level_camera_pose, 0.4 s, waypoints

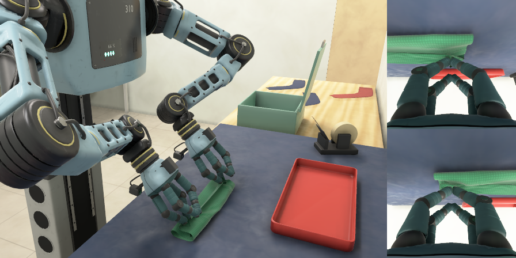R -6 437 643, 64 71 -29, 40 0 91, 0, tips 19 -5 130, 19 9 130, -19 5 131, -19 -4 132. L 84 435 821, 63 72 -28, 41 -1 91, 0, tips 18 4 131, 19 -9 131, -19 -4 132, -19 5 131. Base. Camera 485, 0 35 94, 100 -1 0
R498609411564571471540500591000t500500500i500500500m500500500r500500500 L521609455563572472541499591000t500500500i500500500m500500500r500500500 B500500500

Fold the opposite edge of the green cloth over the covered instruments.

Rt500529478i500459464m500457459r500543459 L519609456565570471541500591000t500469477i500544462m500543457r500457459
